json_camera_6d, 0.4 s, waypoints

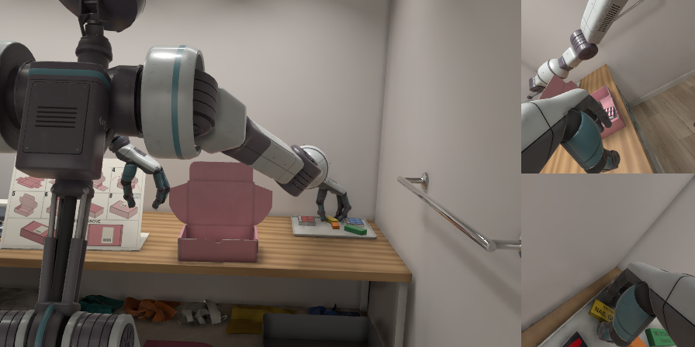R 271 165 2002, -4 98 17, 94 -2 33, 42, tips 22 27 153, 30 90 154, 6 89 154. L -338 82 1504, -4 98 18, -99 -2 -10, 47, tips 21 -24 153, 30 -92 154, 6 -92 154. Base. Camera 1329, 3 -98 -17
{"right": {"position": [0.271, 0.165, 2.002], "rotation": [-0.334, -0.174, 0.926, 0.942, -0.024, 0.335], "gripper": 0.042, "thumb": [0.022, 0.027, 0.153], "index": [0.030, 0.090, 0.154], "middle": [0.006, 0.089, 0.154]}, "left": {"position": [-0.338, 0.082, 1.504], "rotation": [0.093, 0.180, -0.979, -0.995, -0.024, -0.099], "gripper": 0.047, "thumb": [0.021, -0.024, 0.153], "index": [0.030, -0.092, 0.154], "middle": [0.006, -0.092, 0.154]}, "base": [0.000, 0.000, 0.000]}

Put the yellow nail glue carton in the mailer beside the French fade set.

{"right": {"position": [0.271, 0.165, 2.002], "rotation": [-0.334, -0.174, 0.926, 0.942, -0.023, 0.335], "gripper": 0.027, "thumb": [0.022, 0.035, 0.153], "index": [0.030, 0.081, 0.154], "middle": [0.006, 0.081, 0.154]}, "left": {"position": [-0.337, 0.082, 1.504], "rotation": [0.093, 0.180, -0.979, -0.995, -0.024, -0.099], "gripper": 0.047, "thumb": [0.021, -0.024, 0.153], "index": [0.030, -0.092, 0.154], "middle": [0.006, -0.092, 0.154]}, "base": [0.000, 0.000, 0.000]}
